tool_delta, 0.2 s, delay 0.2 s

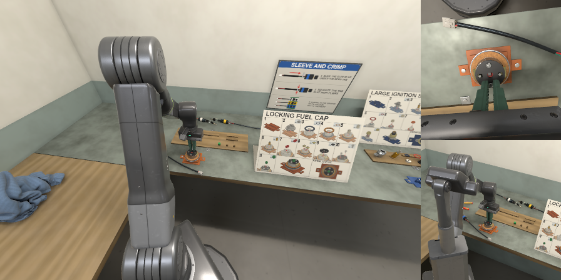R -93 583 590, 0 100 0, -98 0 18, 8. Camera 643, 0 67 75, 100 0 0

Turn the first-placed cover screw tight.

R500501501500501604492
